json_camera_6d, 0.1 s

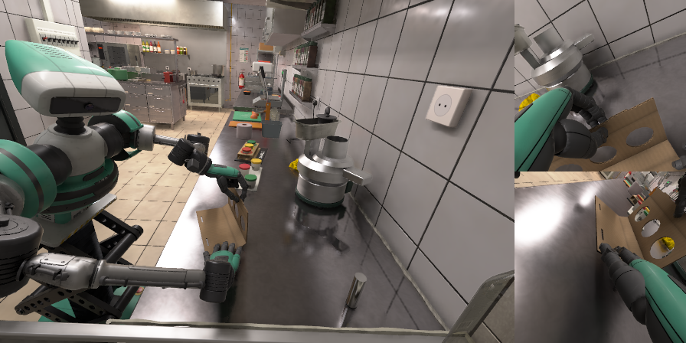R -102 302 647, 0 80 60, -5 -60 80, 30, tips 56 104 74, 27 143 97, 4 154 101, -18 145 97, -40 123 85. L -66 89 741, 26 91 32, -91 34 -22, 0, tips 16 -49 121, 23 -63 124, 7 -62 124, -10 -42 56, -22 -42 51. Base. Camera 1345, 7 -90 -43
{"right": {"position": [-0.102, 0.302, 0.647], "rotation": [-0.999, 0.029, -0.046, -0.054, -0.597, 0.801], "gripper": 0.030, "thumb": [0.056, 0.104, 0.074], "index": [0.027, 0.143, 0.097], "middle": [0.004, 0.154, 0.101], "ring": [-0.018, 0.145, 0.097], "little": [-0.040, 0.123, 0.085]}, "left": {"position": [-0.066, 0.089, 0.741], "rotation": [0.307, 0.236, -0.922, -0.915, 0.341, -0.218], "gripper": 0.000, "thumb": [0.016, -0.049, 0.121], "index": [0.023, -0.063, 0.124], "middle": [0.007, -0.062, 0.124], "ring": [-0.010, -0.042, 0.056], "little": [-0.022, -0.042, 0.051]}, "base": [0.000, 0.000, 0.000]}

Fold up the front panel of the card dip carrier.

{"right": {"position": [-0.103, 0.325, 0.649], "rotation": [-0.998, 0.015, -0.054, -0.054, -0.511, 0.858], "gripper": 0.015, "thumb": [0.056, 0.104, 0.075], "index": [0.027, 0.128, 0.112], "middle": [0.005, 0.124, 0.124], "ring": [-0.018, 0.145, 0.097], "little": [-0.040, 0.123, 0.085]}, "left": {"position": [-0.104, 0.099, 0.726], "rotation": [0.255, 0.263, -0.931, -0.844, 0.529, -0.082], "gripper": 0.000, "thumb": [0.017, -0.058, 0.116], "index": [0.022, -0.058, 0.122], "middle": [0.006, -0.054, 0.121], "ring": [-0.011, -0.043, 0.056], "little": [-0.021, -0.041, 0.052]}, "base": [0.000, 0.000, 0.000]}
